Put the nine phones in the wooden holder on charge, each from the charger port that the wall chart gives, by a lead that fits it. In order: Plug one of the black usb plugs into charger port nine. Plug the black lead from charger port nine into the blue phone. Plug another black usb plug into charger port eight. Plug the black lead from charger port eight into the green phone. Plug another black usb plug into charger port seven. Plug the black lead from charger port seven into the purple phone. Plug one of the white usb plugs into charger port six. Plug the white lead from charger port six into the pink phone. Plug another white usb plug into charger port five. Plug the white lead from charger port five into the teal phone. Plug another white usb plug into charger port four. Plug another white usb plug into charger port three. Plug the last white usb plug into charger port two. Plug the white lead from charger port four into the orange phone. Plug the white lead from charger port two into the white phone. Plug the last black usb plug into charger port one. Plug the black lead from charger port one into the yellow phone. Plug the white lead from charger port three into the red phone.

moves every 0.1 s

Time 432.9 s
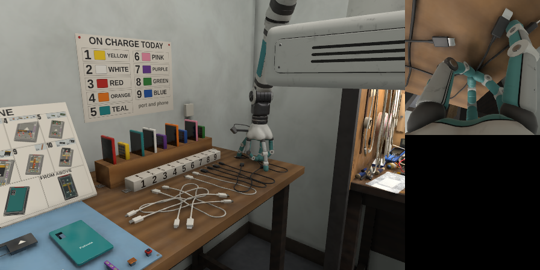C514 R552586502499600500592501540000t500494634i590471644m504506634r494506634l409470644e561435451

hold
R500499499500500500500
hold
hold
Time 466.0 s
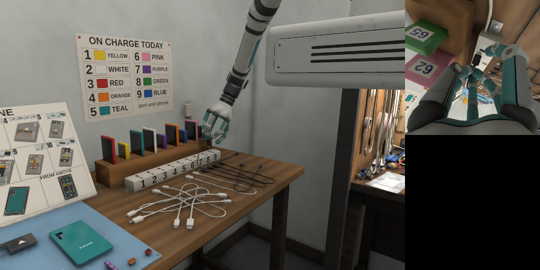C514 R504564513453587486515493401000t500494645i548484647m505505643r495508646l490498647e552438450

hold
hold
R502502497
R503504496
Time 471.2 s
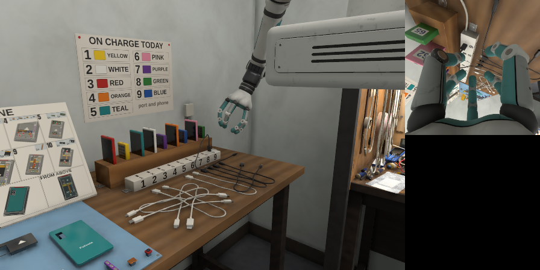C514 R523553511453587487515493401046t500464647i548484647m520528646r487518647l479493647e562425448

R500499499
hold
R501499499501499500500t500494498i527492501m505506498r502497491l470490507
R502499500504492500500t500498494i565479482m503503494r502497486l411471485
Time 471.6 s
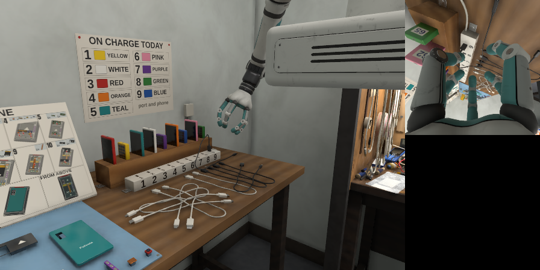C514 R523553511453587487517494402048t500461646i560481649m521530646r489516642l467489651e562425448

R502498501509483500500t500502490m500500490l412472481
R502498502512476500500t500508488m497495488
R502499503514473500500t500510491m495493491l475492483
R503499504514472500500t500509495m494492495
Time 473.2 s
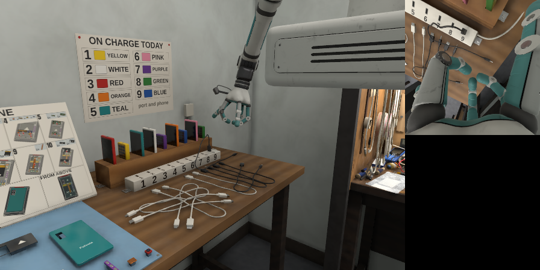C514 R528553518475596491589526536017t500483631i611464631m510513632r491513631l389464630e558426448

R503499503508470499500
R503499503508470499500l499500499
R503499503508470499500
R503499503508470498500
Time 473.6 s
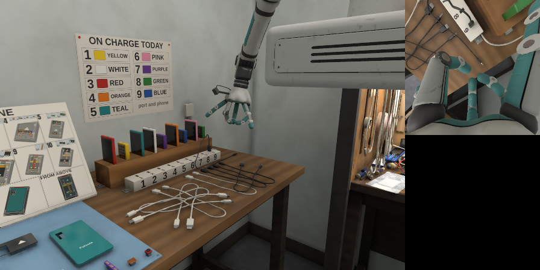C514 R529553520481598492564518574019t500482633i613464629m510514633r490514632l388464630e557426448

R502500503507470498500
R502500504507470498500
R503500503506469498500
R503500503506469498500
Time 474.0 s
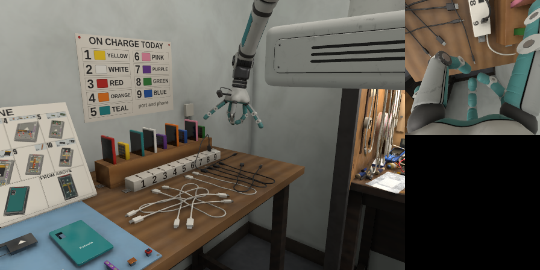C514 R530553522487599494525509597019t500482633i613464629m510514633r489514632l387464629e556427448

R503501503505470498500
R503501503505470498500
R503501503505469497500
R502502502504469497500
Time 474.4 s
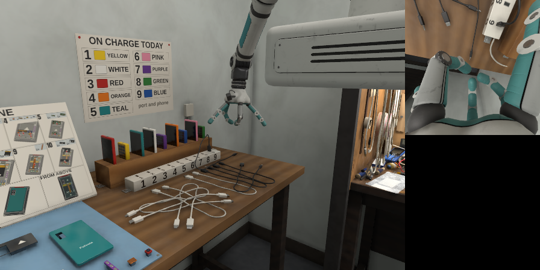C514 R532554524493600497479501598019t500482633i613464629m510514633r489514632l387464629e555428448

R501503501503469497500
R502503501503469497500
R502504501503470497500
R502508501502473497500
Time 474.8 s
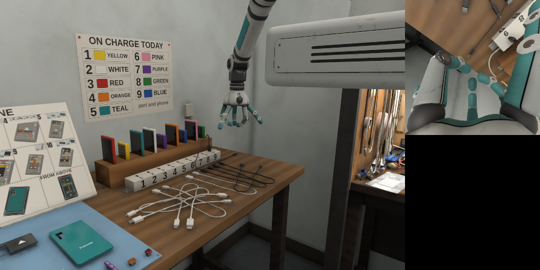C514 R532556525497600498443500582019t500482633i613464629m510514633r489514632l387464629e553429448

R502514502502477497500
R501523501502487499500
R501528499501496500500
R501519499
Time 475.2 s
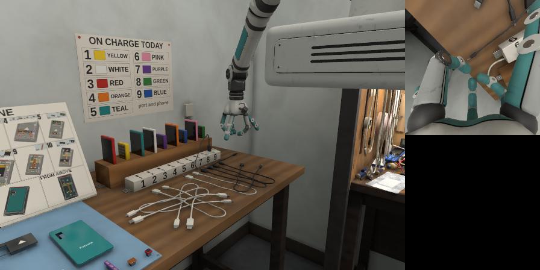C514 R533567525500600500426500568019t500482633i613464629m510514633r489514632l387464629e552436450

hold
hold
hold
hold
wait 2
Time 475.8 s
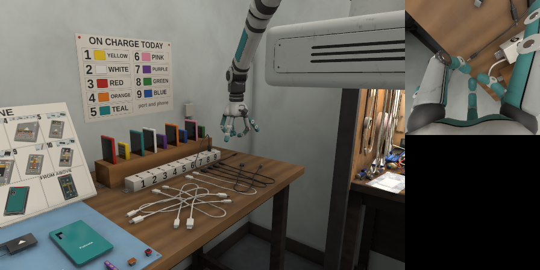C514 R533567525500600500427500568019t500482633i613464629m510514633r489514632l387464629e552438450

R500510500500498500500
R499521500500496500500
R499526500500495500500
R499525500500496500500
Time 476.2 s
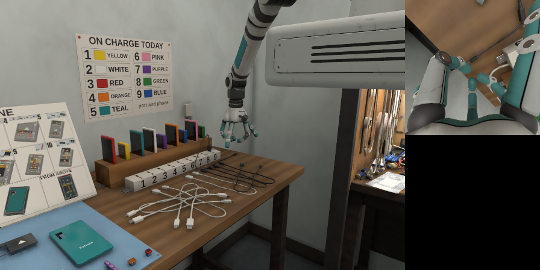C514 R533575526500600500423500564019t500482633i613464629m510514633r489514632l387464629e552444452

R499525499500497500500
R500524499
R500520499501500500500
R500516499
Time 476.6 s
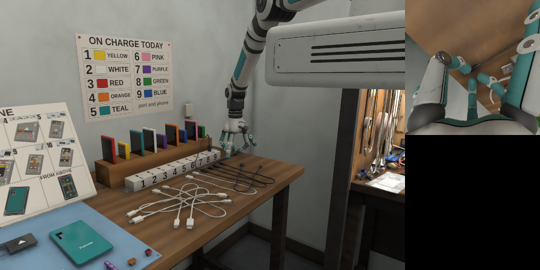C514 R532585526500600500422500562019t500482633i613464629m510514633r489514632l387464629e551454453

R500510499
R500505499
R501502499
hold
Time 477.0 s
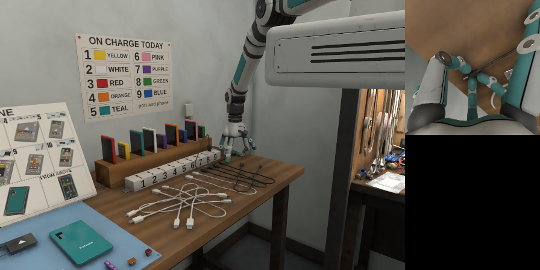C514 R532588526500600500422500563019t500482633i613464629m510514633r489514632l387464629e551457453

hold
Rm501500500
Rt500502500m499499500r501499500
Rt500505500m497496500r503496500
hold
Rt500505500m497496500r503496500
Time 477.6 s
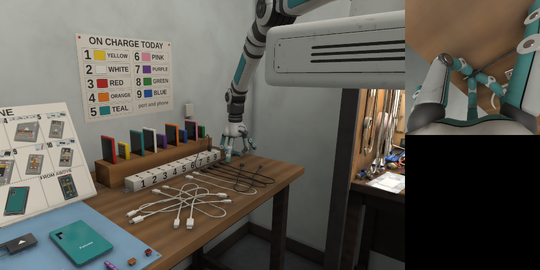C514 R532588526500600500422500563011t500487632i613464629m508511633r492511632l387464629e551457453

Rt500505500m497496500r503496500
Rt500500501m497496500r503496500
Rt500501499i500500501m499499499r501499499l501500501
Rt500503496i496501503m498498496r502498496l502500502
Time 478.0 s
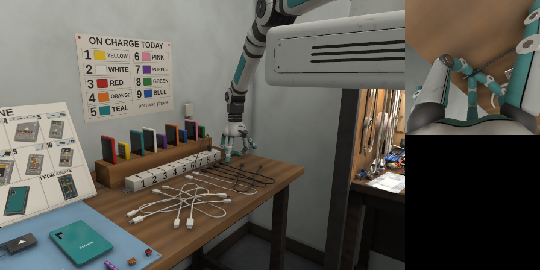C514 R532588526500600500422500563008t500487634i613464629m507510634r493510634l387464629e551457453

Rt500506494i494502505m498497495r503497495l505501504
Rt500505496i492502507l506502505
R500499499i494502505l506502505
Ri494502505l506502505
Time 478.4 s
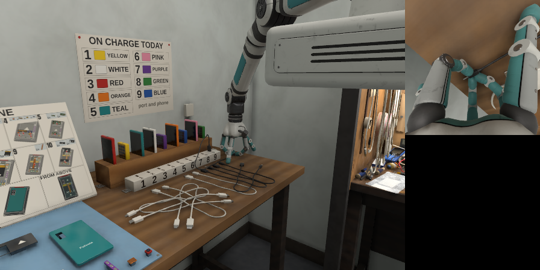C514 R532588526500600500422500563008t500488631i607465635m507510632r493510632l393465634e551457453

Ri494502505l506502505
Ri494502505l506502504
Rl506502504
Rl506502504
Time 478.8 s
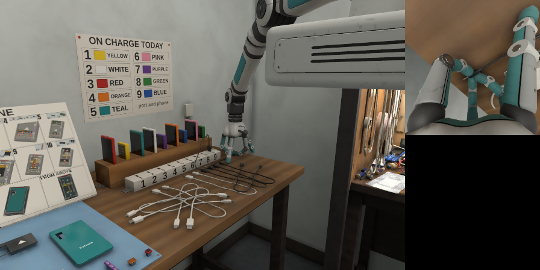C514 R532588526500600499422500563008t500488631i605466636m507510632r493510632l400468639e551457453

R501497499i494502504l507502504
R501494499l507502504
R500493500t500504498l507502504
R501494499501499500500
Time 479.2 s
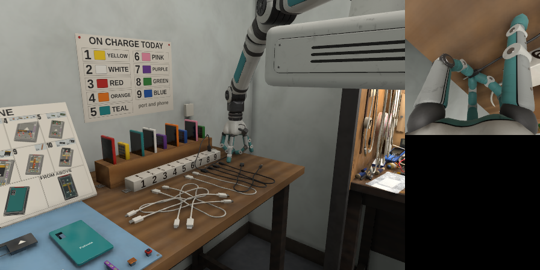C514 R532586526500600500422500562008t500488632i597469642m507510632r493510632l408470644e551455453

R505492496501495500500
R510489494501491500500
R515491490500486500500
R518496488500482500500
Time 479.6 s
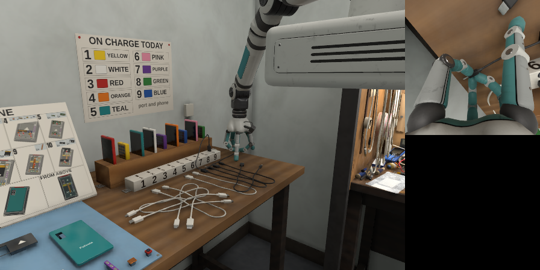C514 R537583523500600500413500549008t500489632i595469643m507510632r493510632l410470645e553449453

R516504489500484500500
R512509492500488499500
R507509495500493499500
R503507497
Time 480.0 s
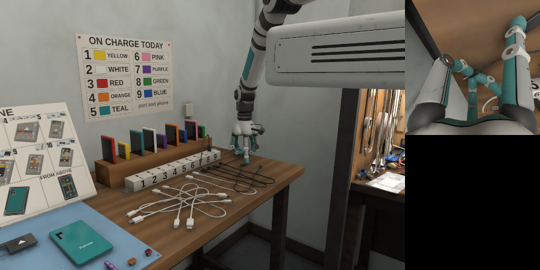C514 R541586520500600499406500535008t500489632i596469643m507510632r493510632l410470645e555448453

R501507498
R500505499
hold
hold
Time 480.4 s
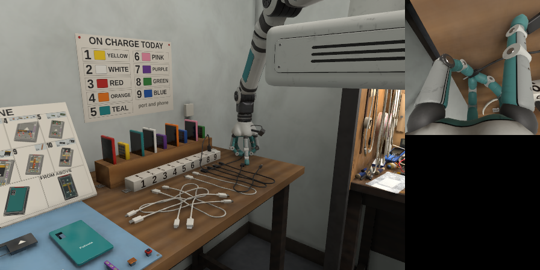C514 R541587521500600498406501535008t500489632i598469642m507510632r493510632l410470645e556450453

hold
R500499499500500500500
hold
hold
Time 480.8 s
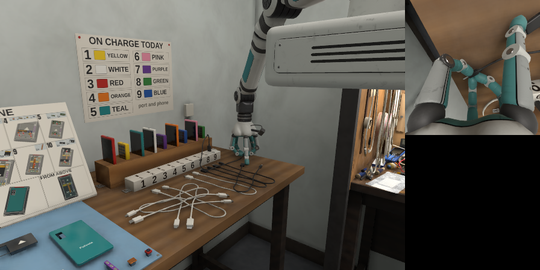C514 R541587521500600497406501535008t500489632i596469642m507510632r493510632l410470645e556451453

hold
hold
hold
R500499499500500500500
hold
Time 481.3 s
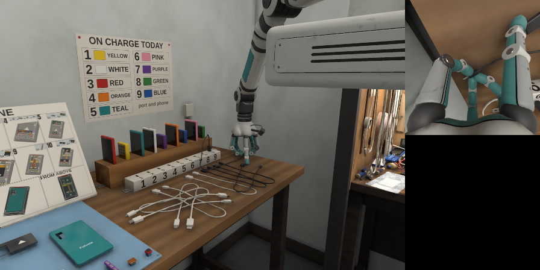C514 R541587521500600497406501535008t500489632i596469642m507510632r493510632l410470645e556450453

hold
hold
Rt500502498i499500501m498497498r501497498l501500500
Rt500501500i501500500m500499500r500499500l501500500
Rt500499500m500501500r500501500l499500500
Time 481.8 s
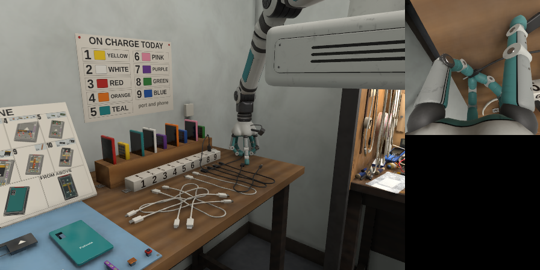C514 R541587521500600497406501535009t500488632i596469642m507510632r493510632l411471645e556450453

Ri499500500m501501500r500501500l499500500
Rt500499500i499500500r499501500
Rt500499500i501500500m501501500r499501500
Rt500495500i503499498m503504500r498503500l496499498
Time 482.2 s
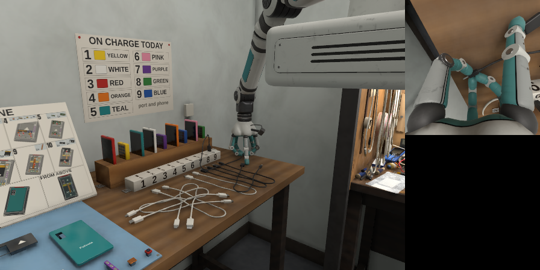C514 R541587521500600497406501535012t500487632i596469643m508512632r492511632l410470645e556450453

Ri504499498
Rt500497500i504499497m502502500
Ri503499498r499501500
Ri501500499
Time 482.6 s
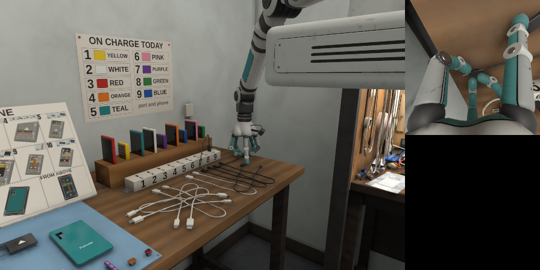C514 R541587521500600497406501535019t500483632i598468641m510514632r490514632l406469643e556450453

hold
hold
R501491498503500500500
R501483498i503499498
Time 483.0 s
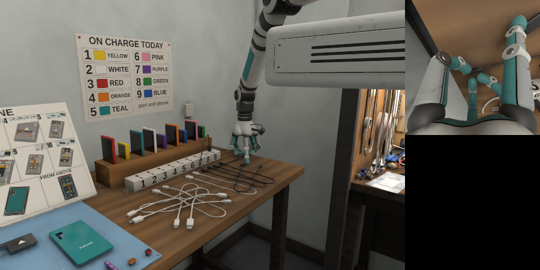C514 R541585520500600499406500535019t500483632i596469643m510514632r490514632l406469643e556449453

R500471499i506498496l496499498
R500463499i511496492l489496493
R500460499t500499500i509497494l488496492
R500465498i510496491r499501500l490497493
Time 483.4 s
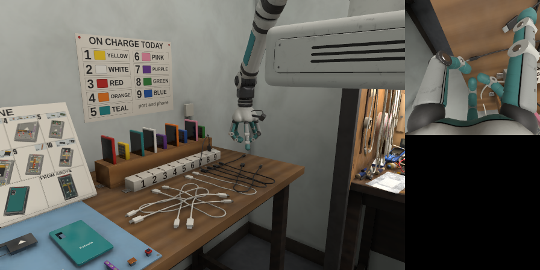C514 R541570520500600500406500535019t500482632i605466637m510514632r490514632l396466637e556436451

R500479499500500500500i508497493l493498494
R500492499l494498495
Ri504499496
hold
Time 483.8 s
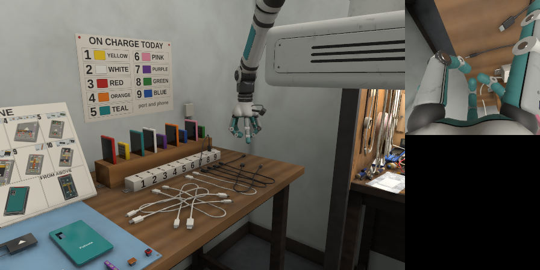C514 R541567520500600500406500535020t500482632i611464631m510514632r489515632l390464632e556432450

Rl496499496
hold
Ri502499498
Ri502499498l497499497
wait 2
R500485499500505500500
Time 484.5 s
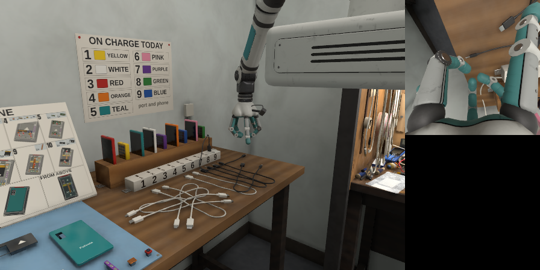C514 R541567520500600500406500535020t500482632i608465634m510514632r489515632l389464631e556432450

R500473498500510500500l497499497
R500476498501519500500
R500489498501528500500
R500495499500532500500
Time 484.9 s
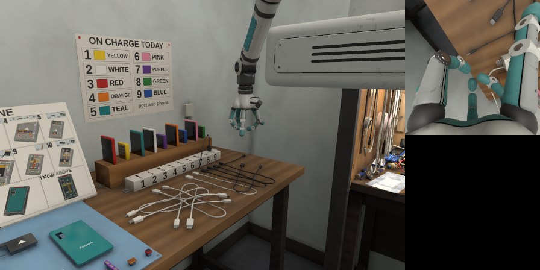C514 R541559520500600501419500559020t500482632i608465634m510514632r489515632l388464630e556426447

R500496499500533501500
R500495498500533501500
R500495497500533500500
R499495497500532500500
